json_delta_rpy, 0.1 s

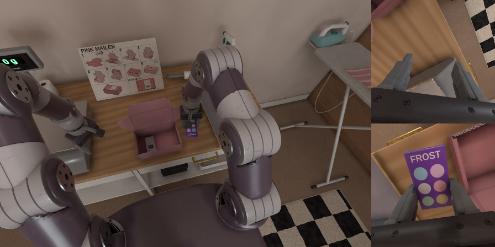R 479 -171 957, 0 -1 -100, 19 98 -1, 54. L 455 246 1022, 1 -1 -100, -73 68 -1, 68. Base. Camera 42 -19 1678, 52 -15 -84, -27 -96 1

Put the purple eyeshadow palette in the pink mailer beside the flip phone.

{"right": {"position": {"x": 4.6, "y": 23.4, "z": -1.5}, "rotation": {"roll": 0.1, "pitch": 0.2, "yaw": 1.9}, "grip": 0.55}}
